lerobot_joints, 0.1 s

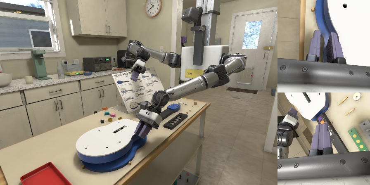R joints 117 40 -114 107 72 -56 -73, 609 -166 272, 63 13 -77, -37 -82 -44, 0. L joints 86 4 -112 38 72 -37 -127, 819 77 92, 71 -6 -70, -3 -100 5, 16. Torso joints 334. Base. Camera 1232 477 436, -69 -67 -27, -69 72 -3
{"right_j1.pos": 117.0, "right_j2.pos": 40.1, "right_j3.pos": -114.2, "right_j4.pos": 107.0, "right_j5.pos": 72.2, "right_j6.pos": -55.8, "right_j7.pos": -73.3, "right_grip.pos": 0, "left_j1.pos": 86.4, "left_j2.pos": 3.8, "left_j3.pos": -111.8, "left_j4.pos": 37.8, "left_j5.pos": 71.5, "left_j6.pos": -36.7, "left_j7.pos": -127.0, "left_grip.pos": 17, "t1.pos": 333.6, "forward.pos": 0.0, "left.pos": 0.0, "turn_left.pos": 0.0}

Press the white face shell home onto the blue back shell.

{"right_j1.pos": 112.0, "right_j2.pos": 36.8, "right_j3.pos": -115.3, "right_j4.pos": 100.0, "right_j5.pos": 68.1, "right_j6.pos": -50.3, "right_j7.pos": -80.1, "right_grip.pos": 0, "left_j1.pos": 85.4, "left_j2.pos": 3.3, "left_j3.pos": -111.8, "left_j4.pos": 36.6, "left_j5.pos": 71.2, "left_j6.pos": -36.0, "left_j7.pos": -127.3, "left_grip.pos": 0, "t1.pos": 333.6, "forward.pos": 0.0, "left.pos": 0.0, "turn_left.pos": 0.0}
